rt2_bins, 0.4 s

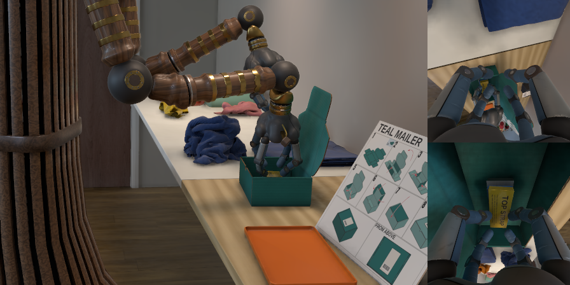R 590 1 873, -6 30 -95, -83 51 21, 48, tips 0 -34 177, 37 5 177, 0 33 176, -33 0 177. L 580 212 1022, 32 -20 -93, 57 82 2, 40, tips 0 30 179, 30 0 178, 0 -30 178, -29 0 179. Base. Camera 615 -1854 1323, -10 97 -20, 99 11 3

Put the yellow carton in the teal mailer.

0 128 129 128 128 128 128 188 128 126 128 130 129 128 128 131 129 125 128 129 128 128 128 128 128 128 203 128 128 128 128 128 128 128 128 128 128 128 128 128 128 128
